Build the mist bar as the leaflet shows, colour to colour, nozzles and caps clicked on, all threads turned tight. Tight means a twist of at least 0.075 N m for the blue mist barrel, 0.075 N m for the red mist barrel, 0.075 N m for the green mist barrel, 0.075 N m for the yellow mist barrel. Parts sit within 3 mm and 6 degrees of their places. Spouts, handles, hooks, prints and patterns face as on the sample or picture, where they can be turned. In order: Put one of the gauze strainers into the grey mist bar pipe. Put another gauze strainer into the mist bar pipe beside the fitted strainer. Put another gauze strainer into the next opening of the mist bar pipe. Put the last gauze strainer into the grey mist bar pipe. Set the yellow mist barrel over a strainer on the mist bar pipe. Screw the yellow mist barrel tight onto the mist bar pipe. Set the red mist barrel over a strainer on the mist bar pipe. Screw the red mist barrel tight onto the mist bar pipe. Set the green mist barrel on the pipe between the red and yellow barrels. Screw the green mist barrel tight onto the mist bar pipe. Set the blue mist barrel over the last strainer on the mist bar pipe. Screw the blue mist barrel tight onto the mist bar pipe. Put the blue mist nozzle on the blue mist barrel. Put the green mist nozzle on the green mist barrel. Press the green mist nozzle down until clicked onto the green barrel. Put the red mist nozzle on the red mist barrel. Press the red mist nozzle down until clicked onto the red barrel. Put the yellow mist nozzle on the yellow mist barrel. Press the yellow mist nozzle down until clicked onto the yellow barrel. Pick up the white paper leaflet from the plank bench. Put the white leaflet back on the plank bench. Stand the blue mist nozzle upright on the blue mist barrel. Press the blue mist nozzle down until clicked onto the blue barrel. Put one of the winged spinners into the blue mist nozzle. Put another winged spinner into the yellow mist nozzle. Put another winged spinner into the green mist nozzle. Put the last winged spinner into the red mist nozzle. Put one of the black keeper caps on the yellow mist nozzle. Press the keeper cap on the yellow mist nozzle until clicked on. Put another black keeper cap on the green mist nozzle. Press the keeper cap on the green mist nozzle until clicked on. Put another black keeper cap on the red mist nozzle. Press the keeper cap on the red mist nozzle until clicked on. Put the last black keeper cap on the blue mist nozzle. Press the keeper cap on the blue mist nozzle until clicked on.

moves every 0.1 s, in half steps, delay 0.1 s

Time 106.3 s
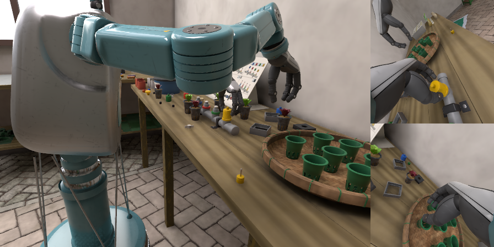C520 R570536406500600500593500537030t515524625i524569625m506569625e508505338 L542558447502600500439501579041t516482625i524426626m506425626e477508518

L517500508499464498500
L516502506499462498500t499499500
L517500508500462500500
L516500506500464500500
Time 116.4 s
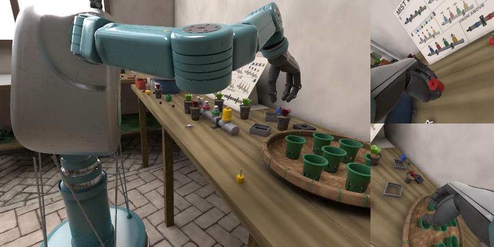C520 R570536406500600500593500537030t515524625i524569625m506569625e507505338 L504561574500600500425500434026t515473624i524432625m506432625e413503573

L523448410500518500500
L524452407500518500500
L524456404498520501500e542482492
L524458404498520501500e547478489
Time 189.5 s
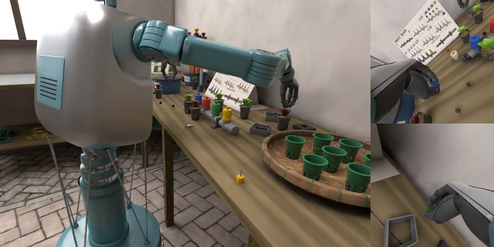C520 R611560485501600500585499553011t515534623i524560625m506560625e554515408 L478544547500600500408500460010t515465624i524439625m507439625e391497571

R403444505498472501500i499493497
R400452514498470501500
R399456524501470502500i499494498
R401462534501472502500
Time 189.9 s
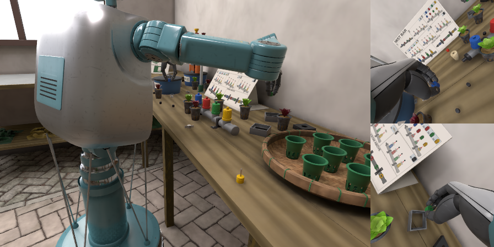C520 R591548486501600500572499570010t515534623i524559625m506560625e553509399 L478544547500600500409500460010t515465624i524439625m507439625e391497571

R403466545499472503500
R406472553499470503500t501510497i499495498m500495498
R410474560500470500500t501508498i499496499m500496499
R413478567500472500500e512504564
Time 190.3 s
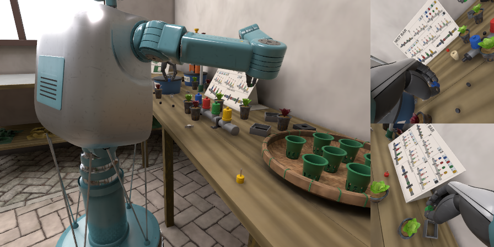C520 R568540496500600500553500585011t515534623i524559625m506560625e554510406 L478544547500600500409500460010t515465624i524439625m507439625e391497571

R416482573499472503500m500496498
R421488577499472503500
R423492580500472500500
R426496580500472500500
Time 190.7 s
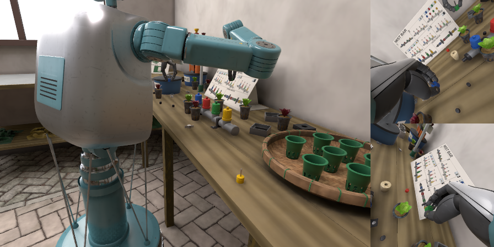C520 R550536512500600500534500594011t515534624i524560625m506560625e556511424 L478544547500600500409500460010t515465624i524439625m507439625e391497572

R427498582501472502500
R427506582501472502500
R426510580502472499500
R426516573502472499500 Lt502489496i498507497m499507497
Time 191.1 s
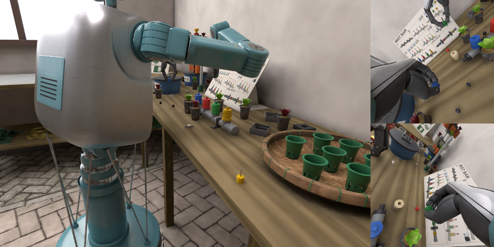C520 R536536528499600499516501599011t515534624i524560625m506560625e553512439 L478544547500600500409500460010t515465624i524439625m507439625e391497572

R432518560503474501500
R458514534501484502500t501510497i499495498m500495498
R485506510500494500500t501508498i499496499m500496499
hold
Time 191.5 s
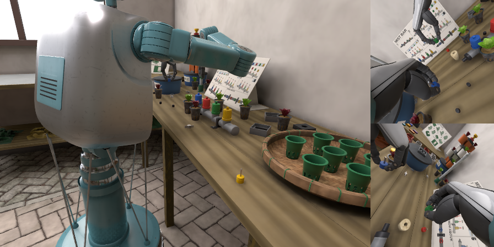C520 R522540540500600500498500600011t515534624i524559625m506560625e548514452 L478544547500600500409500460010t516465624i523439624m506440624e391497572

hold
hold
B500503495
B500507487
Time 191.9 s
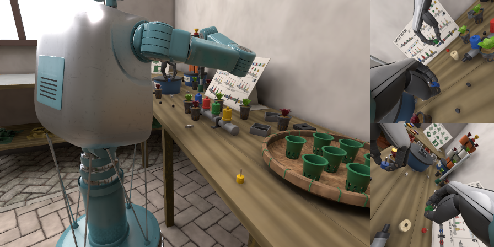C520 R522540540500600500498500600011t515534624i524560625m506560625e549514452 L478544547500600500409500460010t516465624i523439624m506441624e391497572

Lt500488496i499507498m500505498 B500512477
B501517469
B501521460
B502525452
